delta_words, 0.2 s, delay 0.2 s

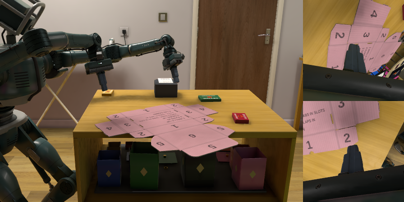R -203 353 1339, 24 94 -25, -84 7 -54, 0. L 124 362 1529, 21 85 -47, 46 -51 -72, 0. Base. Camera 483, 0 29 96, 100 0 0

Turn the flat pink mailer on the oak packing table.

R left 1 up 1 tipaway 0 L left 1 up 2 tipaway 0 B513508492
